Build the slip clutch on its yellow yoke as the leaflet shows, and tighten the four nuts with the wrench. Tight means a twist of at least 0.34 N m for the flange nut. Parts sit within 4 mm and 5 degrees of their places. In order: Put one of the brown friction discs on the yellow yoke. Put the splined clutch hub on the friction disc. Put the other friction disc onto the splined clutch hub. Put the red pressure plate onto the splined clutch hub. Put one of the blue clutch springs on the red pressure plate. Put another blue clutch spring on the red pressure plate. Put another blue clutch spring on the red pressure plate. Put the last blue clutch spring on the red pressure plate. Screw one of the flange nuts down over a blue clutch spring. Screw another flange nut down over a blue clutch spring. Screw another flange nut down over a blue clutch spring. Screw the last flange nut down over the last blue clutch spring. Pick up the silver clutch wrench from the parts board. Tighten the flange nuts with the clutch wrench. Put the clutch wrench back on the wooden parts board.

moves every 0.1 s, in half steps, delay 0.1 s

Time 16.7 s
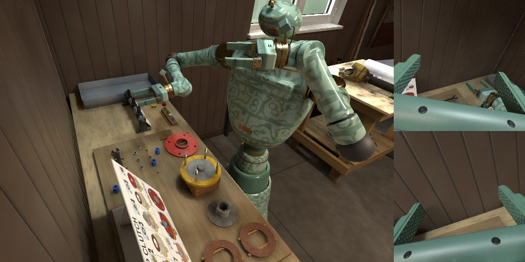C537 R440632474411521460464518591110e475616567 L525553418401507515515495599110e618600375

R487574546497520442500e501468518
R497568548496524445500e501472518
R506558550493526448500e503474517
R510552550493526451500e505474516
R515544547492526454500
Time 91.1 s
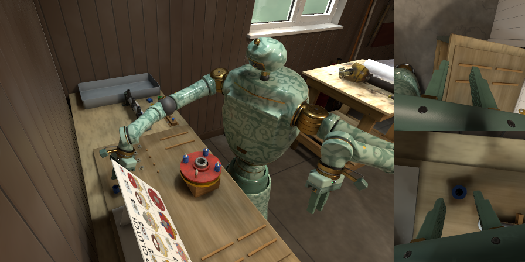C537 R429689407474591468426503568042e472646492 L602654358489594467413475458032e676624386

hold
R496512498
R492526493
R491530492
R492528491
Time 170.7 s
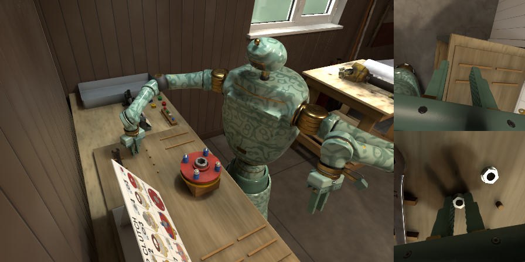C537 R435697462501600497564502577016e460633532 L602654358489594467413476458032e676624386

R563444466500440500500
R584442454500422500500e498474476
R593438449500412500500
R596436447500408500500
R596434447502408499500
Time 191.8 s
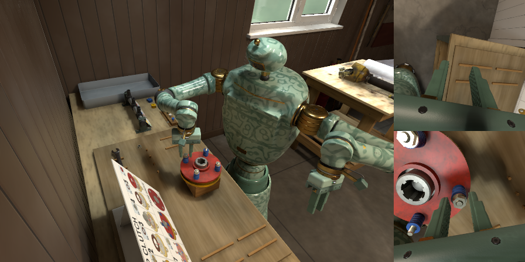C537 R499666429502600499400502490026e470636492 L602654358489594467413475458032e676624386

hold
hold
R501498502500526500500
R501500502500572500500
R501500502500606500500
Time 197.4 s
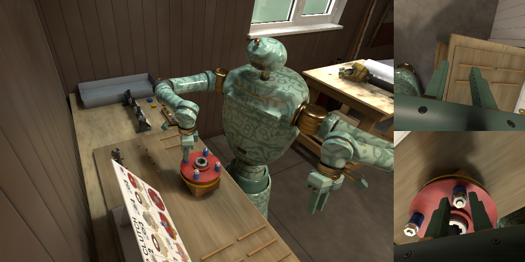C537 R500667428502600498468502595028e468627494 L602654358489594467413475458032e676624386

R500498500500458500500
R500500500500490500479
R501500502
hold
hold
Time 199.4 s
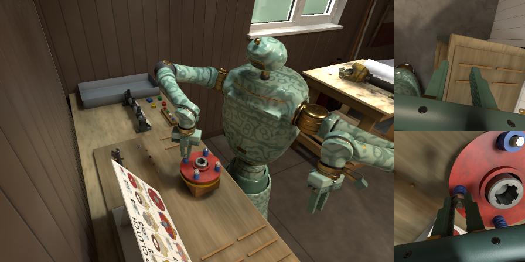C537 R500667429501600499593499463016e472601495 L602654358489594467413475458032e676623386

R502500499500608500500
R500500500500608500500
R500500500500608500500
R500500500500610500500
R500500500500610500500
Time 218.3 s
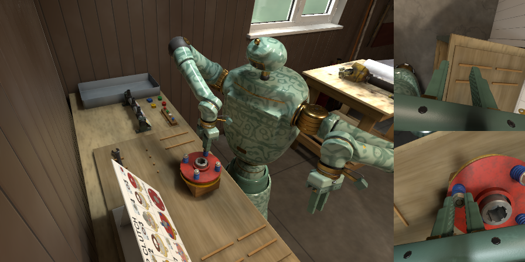C537 R522667440502600499518498402016e487577495 L602654358489594467413475458032e676624386

R503500501500594500500
R503500501500546500500
hold
hold
hold
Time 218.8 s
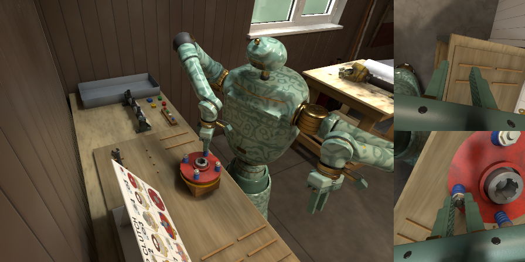C537 R522667440501600499475499403016e492573495 L602654358489594467413476458032e676623386

R503500501500498500512
hold
hold
hold
R498500501500474500500
R500498500500428500500
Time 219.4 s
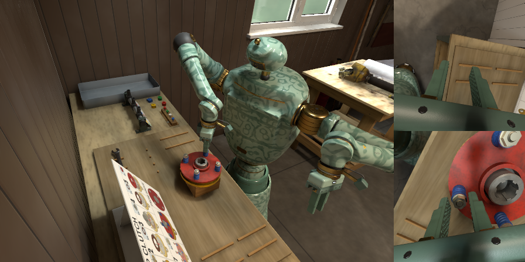C537 R522667440501600499478499403028e491574495 L602654358489594467413475458032e676623386

R500498500500394500500
R498500501500384500500
R499500503500384500500
R501498502500382500500
R501500502500384500500
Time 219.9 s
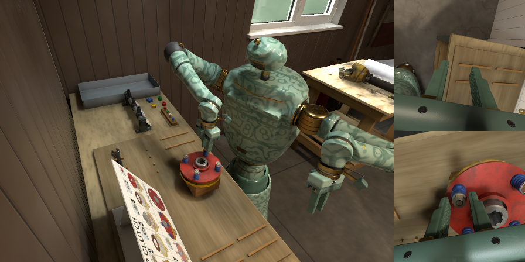C537 R522666440502600499568498427028e479586495 L602654358489594467413475458032e676623386

R500500500500384500500
R500500500500382500500
R500500500500382500500
R501500502500384500500e480552493
R501500502500384500500
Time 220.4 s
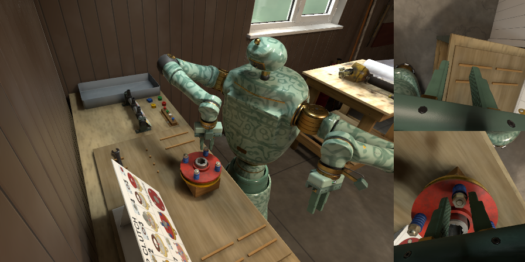C537 R522666440502600500596498528028e473600494 L602654358489594467413475458032e676624386

R500500500500384500500
R500500500500384500500
R501500502498384501500e490552494
R501500502498382501500
R501500502500382500500
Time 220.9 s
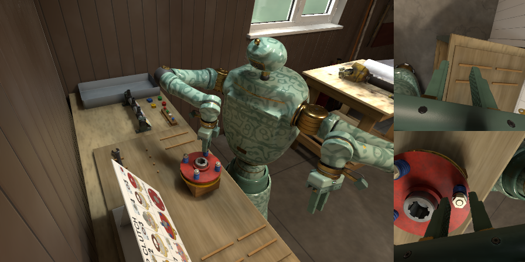C537 R521666440501600499520500598028e470614493 L602654358489594467413475458032e676624386

R500500500500384500500
R502500499500384500500e499552491
R503500501498382501500
R501500502498382501500
R500498500500382500500e505550493
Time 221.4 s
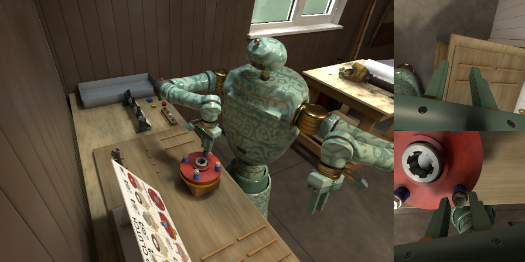C537 R521666440501600499423502563028e470627491 L602654358489594467413475458032e676624386

R500500500500382500500
R500500500500384500500e506530494
R501500502500410500500
R501500502498454501500e500500500
R501500502498488501479
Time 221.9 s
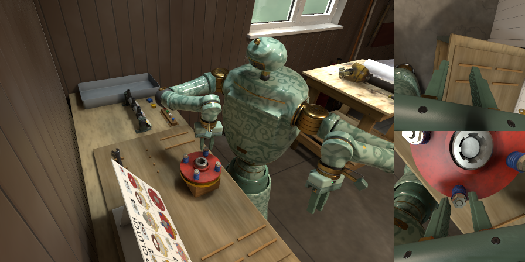C537 R521666440502600499404502474028e471634489 L602654358489594467413475458032e676624386

hold
hold
hold
R501498502500528500500
R501500502502572499500
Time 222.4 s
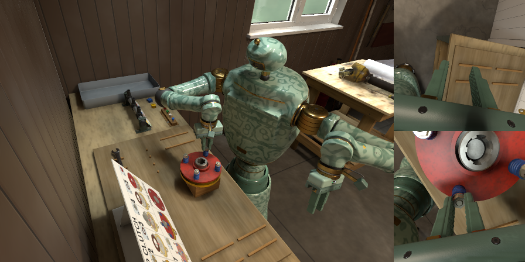C537 R521666440501600498403501474016e470632490 L602654358489594467413475458032e676624386

R501500502502604499500e494460506
R501500502500616500500
R501500502500618500500
R501500502502618499500
R501500502502616499500e501454506
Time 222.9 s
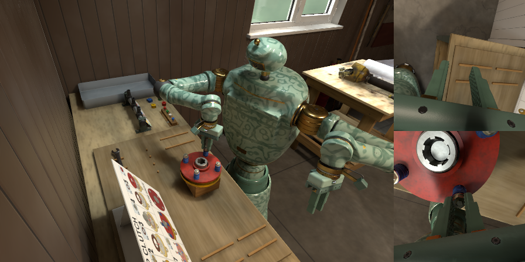C537 R521666440501600499425502566016e469619492 L602654358489594467413475458032e676624386

R501500502500616500500
R501500502500616500500
R501500502502616499500
R501500502502618499500
R501500502500616500500
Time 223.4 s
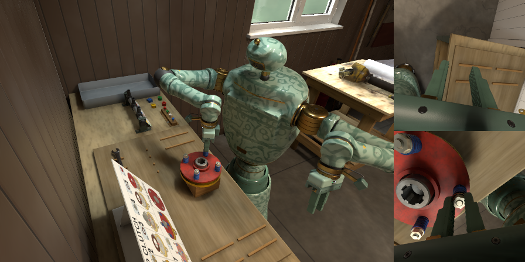C537 R521666440501600499523500597016e471606493 L602654358489594467413475458032e676624386

R501500502500616500500
R501500502502616499500
R501500502502616499500
R501500502500616500500
R501500502500616500500
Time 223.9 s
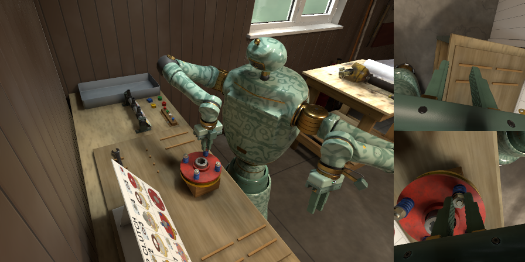C537 R522667440502600500597499525016e476593494 L602654358489594467413475458032e676624386

R501500502500616500500
R501500502500616500500
R501500502500616500500
R501500502502616499500
R501500502502616499500e534462499
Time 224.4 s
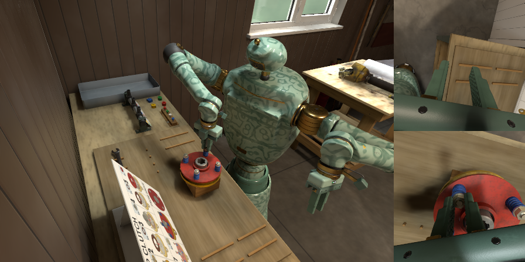C537 R522667440502600499567498426016e484580495 L602654358489594467413475458032e676624386

R501500502500616500500e529472497
R501500502501618502500
R501500502501590502500
R501500502500544500500
hold
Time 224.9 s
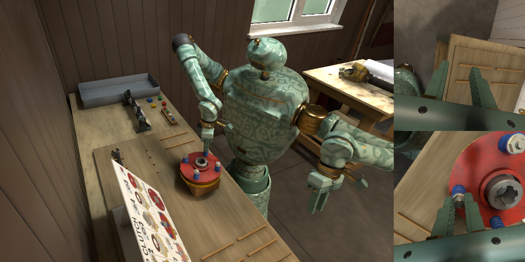C537 R522667440501600499479499402016e492573495 L602654358489594467413475458032e676624386

hold
hold
R501500502500498500512
hold
R500498500500500500500
R500498500
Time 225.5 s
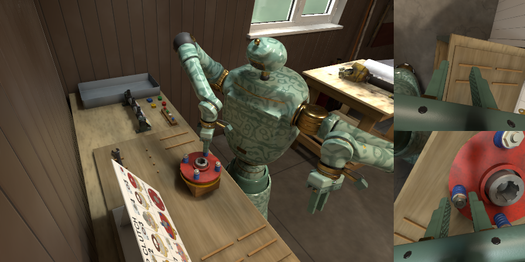C537 R522667440501600499478499402028e492573495 L602654358489594467413475458032e676624386

R500498500500474500500
R501500502500428500500
R500500500500394500500
R500500500500382500500
R500498500500382500500
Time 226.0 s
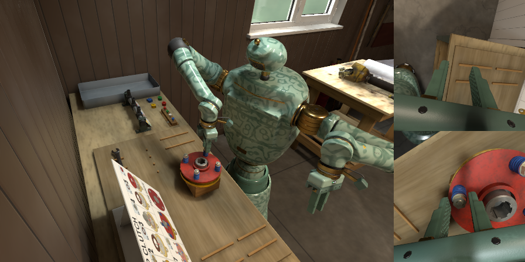C537 R522667440502600499544498410028e484581495 L602654358489594467413475458032e676624386

R501498502500382500500
R501500502500382500500
R500500500500384500500
R500500500500384500500
R500500500500384500500
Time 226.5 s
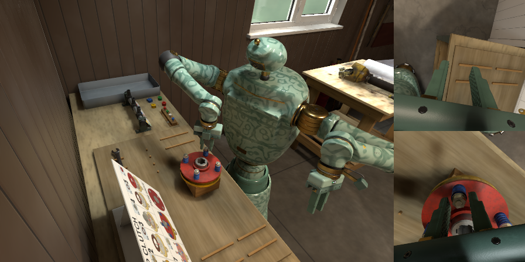C537 R522667440502600500600498498028e475595494 L602654358489594467413475458032e676624386

R501500502500384500500
R501500502500382500500
R501500502500382500500
R500500500500384500500
R500500500500384500500
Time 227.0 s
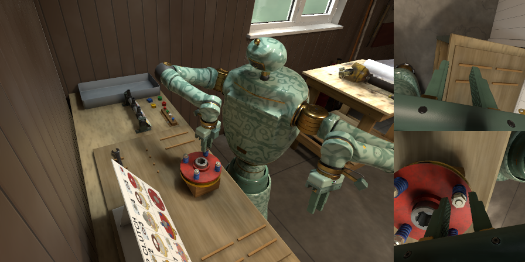C537 R522666440501600500549499587028e471607493 L602654358489594467413475458032e676624386

R501500502498382501500e492554493
R501500502498384501500
R500500500500382500500
R500500500500384500500
R500500500500384500500e500552493
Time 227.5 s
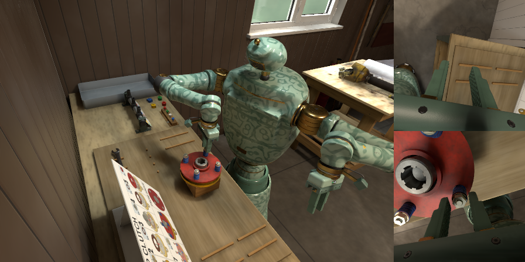C537 R521666440501600499445501584028e469620492 L602654358489594467413475458032e676624386

R501500502500382500500
R501500502500384500500
R501500502498384501500e507548492
R501500502500384500500
R500500500500408500500e504522495
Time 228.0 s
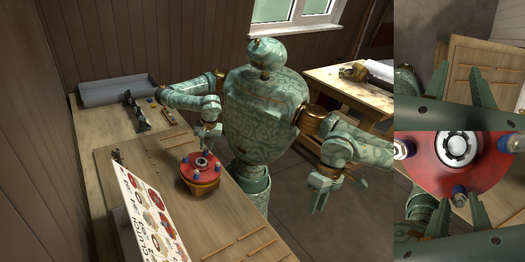C537 R521666441501600499401501489028e471634489 L602654358489594467413476458032e676624386

R500498500500456500500
R501498502500488500479
hold
hold
hold
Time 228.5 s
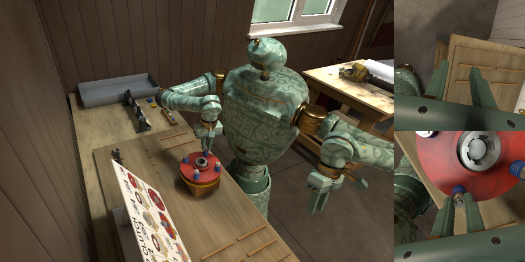C537 R521666441502600499405501470016e471634489 L602654358489594467413475458032e676624386

R500500500500528500500
R500500500500574500500
R500500500500606500500
R500500500500616500500e495454507
R500500500500618500500
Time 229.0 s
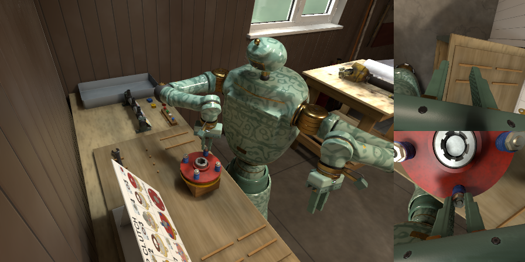C537 R521666441501600499407502536016e469626491 L602654358489594467413475458032e676624386

R500500500500618500500
R500500500501616502500
R500500500501618502500
R501500502500618500500e506458503
R501500502502616499500
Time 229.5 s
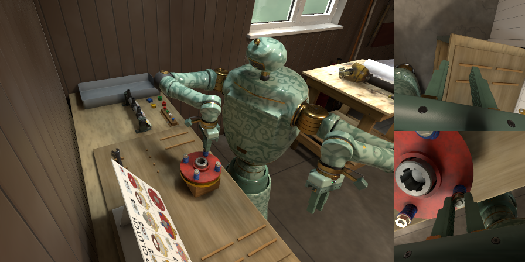C537 R522667440501600499489501599016e470613493 L602654358489594467413475458032e676624386

R501500502502618499500
R501500502500618500500
R501500502500616500500
R501500502502616499500
R501500502502618499500
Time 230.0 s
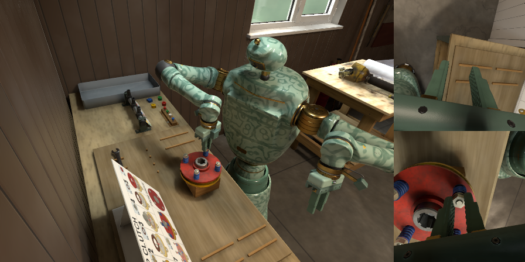C537 R522667440501600499584499555016e473599494 L602654358489594467413476458032e676624386

R501500502502616499500
R501500502502616499500
R501500502502618499500
R501500502502618499500
R501500502502616499500
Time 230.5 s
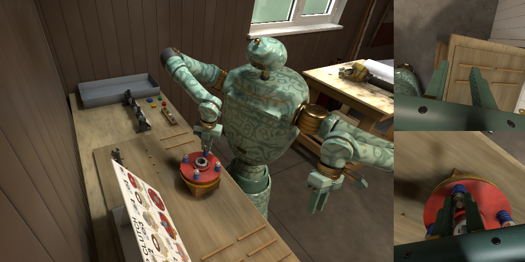C537 R522667440502600499587498451016e480586495 L602654358489594467413475458032e676624386

R501500502500618500500
R501500502501618502500
R503500501500618500500e533466497
R503500501500616500500
R503500501500590500500
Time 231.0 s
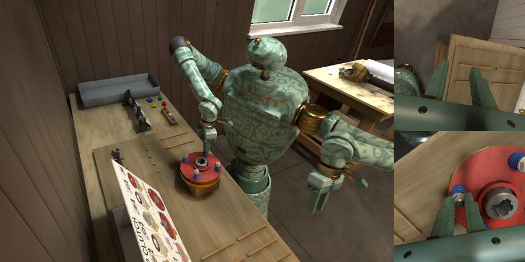C537 R522667440502600499497499400016e489575495 L602654358489594467413476458032e676624386

R503500501500546500500
hold
hold
hold
R503500501500498500512
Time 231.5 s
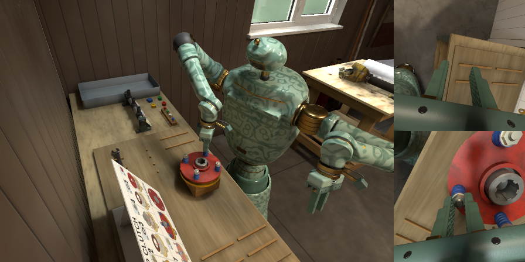C537 R522667440501600498476499403016e492573494 L602654358489594467413475458032e676624386

hold
hold
hold
R498500501500474500500
R500500500500430500500
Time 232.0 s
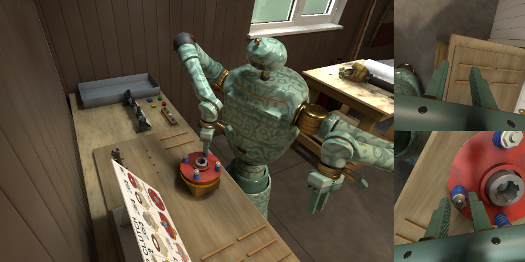C537 R522667440501600499484499401028e491574494 L602654358489594467413475458032e676624386

R500498500500398500500
R498498501500388500500
R501500502500388500500
R501500502500386500500
R500500500500388500500
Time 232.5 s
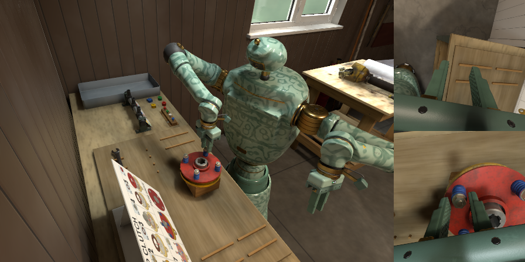C537 R522667440502600499574498433028e480586495 L602654358489594467413475458032e676624386

R500500500500388500500
R501500502500388500500
R501500502500388500500
R500500500500390500500
R500500500500390500500
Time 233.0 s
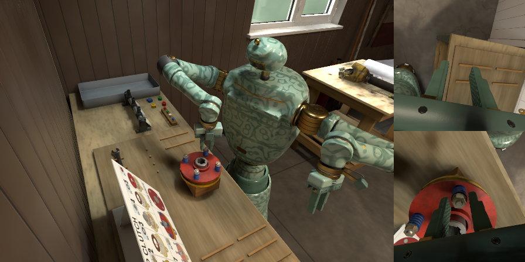C537 R522667440502600500595498531028e473599494 L602654358489594467413475458032e676624386

R500498500500388500500
R501498502498386501500
R501500502498386501500
R501500502500388500500e490552494
R500500500500388500500
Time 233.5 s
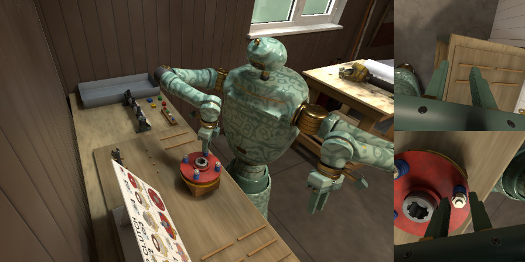C537 R522667441501600500521500598028e470611493 L602654358489594467413475458032e676624386

R500500500500386500500
R501500502500388500500
R501500502500388500500
R500500500498414501500
R500500500498458501500e503524494
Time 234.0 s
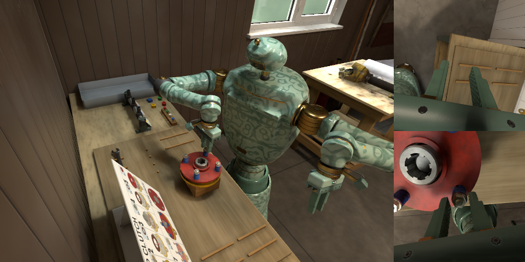C537 R521667440501600499431501572028e469623491 L602654358489594467413475458032e676624386

R501500502500488500479
hold
hold
hold
R501500502500524500500
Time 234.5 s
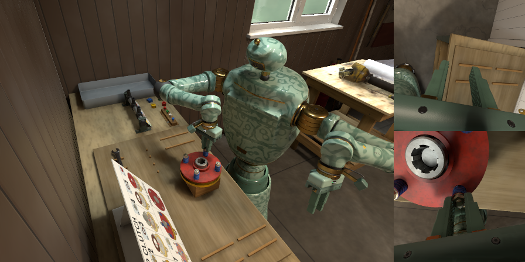C537 R521667440501600499427502568016e469624491 L602654358489594467413475458032e676624386

R501500502500568500500
R501500502500596500500
R501500502501606502500
R501500502501608502500
R501500502500608500500e506458503
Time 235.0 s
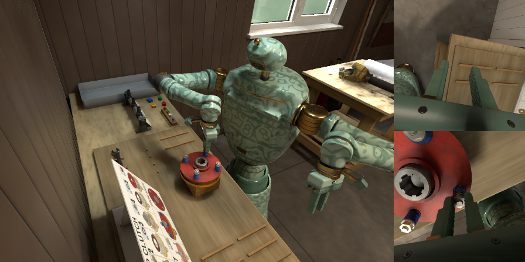C537 R521667440501600499501501600016e470613492 L602654358489594467413475458032e676624386

R501500502502606499500
R501500502502608499500
R501500502500608500500
R501500502500606500500
R501500502502606499500
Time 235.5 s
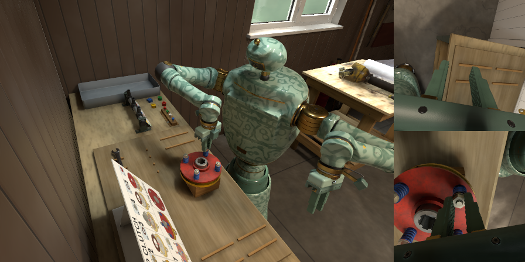C537 R522667440501600499584499554016e472602494 L602654358489594467413475458032e676624386

R501500502502606499500
R501500502502606499500
R501500502500606500500
R501500502500608500500
R501500502500608500500
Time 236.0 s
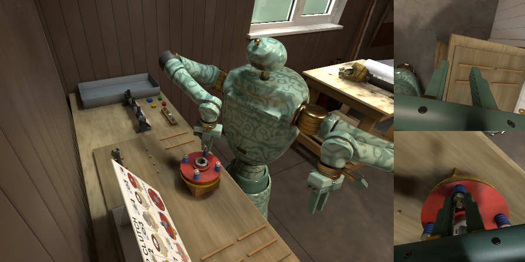C537 R522667440502600499591498458016e478589495 L602654358489594467413475458032e676624386

R501500502502606499500
R503500501502608499500
R501500502500582500500
R501500502500540500500
R501500502500512500500
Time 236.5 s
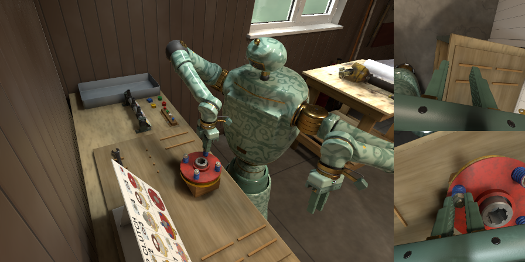C537 R522667440502600499536499407016e485580495 L602654358489594467413475458032e676624386

hold
hold
R501500502500500500512
hold
hold
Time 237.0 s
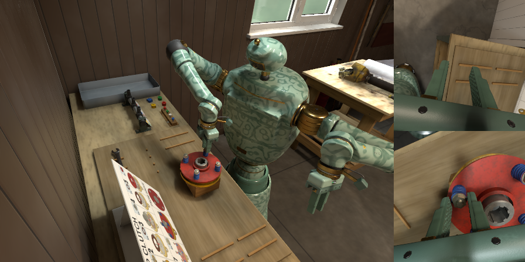C537 R522667440502600499535499406028e485580495 L602654358489594467413475458032e676624386

hold
R500488500
R496468500500498500500
R472464504503486501500
R432478509504468502500
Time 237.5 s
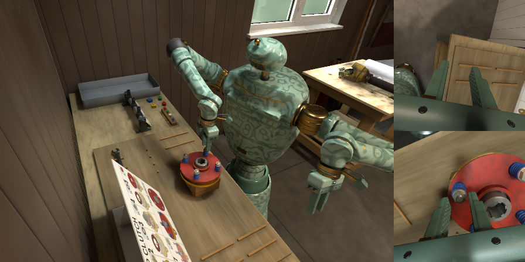C537 R519663441501600500539499408028e484579498 L602654358489594467413475458032e676624386

R400498514505454501514
R383512517508448502500
R380522516511446503500
R384528516510446501500
R384530516510446501500
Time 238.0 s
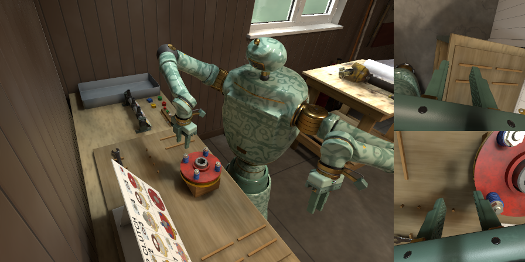C537 R490666444499600506576505436042e471592508 L602654358489594467413475458032e676624386

R381532518510446501500
R383532517510446501500
R383532517509446499500
R382532515511446498500
R382532515512446497500
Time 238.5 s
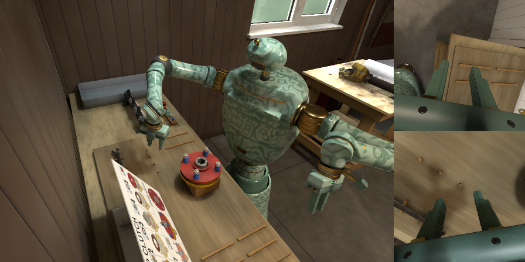C537 R458674447495599513598507481042e464607512 L602654358489594467413475458032e676624386

R382532515512446497500
R383532517511446496500
R386530515510448497500
R390530513510450497500
R406526510510458497500
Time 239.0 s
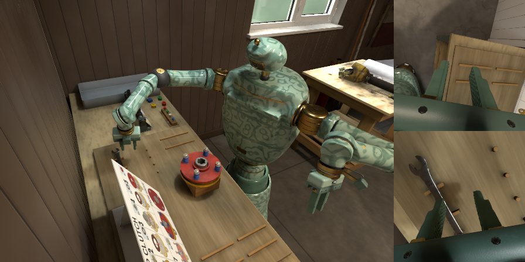C537 R427682451492598519596503529042e463620505 L602654358489594467413475458032e676624386

R431518508508468498500
R459510505504480500500
hold
hold
R499498498
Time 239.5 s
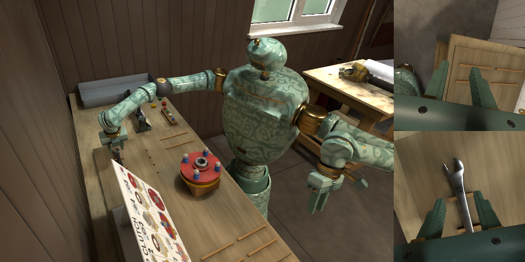C537 R417685452490597521590500544042e466625499 L602654358489594467413475458032e676624386

hold
hold
R507512492491498496500
R509526483479498491500
R512538477470498487500
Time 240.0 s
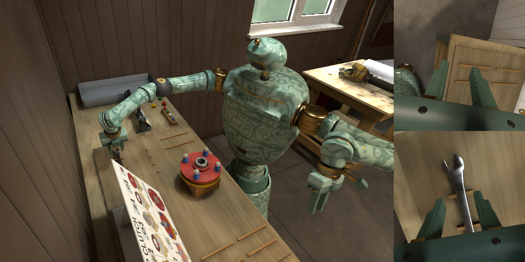C537 R418688450492599514589501545042e465627501 L602654358489594467413475458032e676624386

R512542477469498486500
R510540485478500490500
R505536493488500495500
R501530497496500498500
R500526500
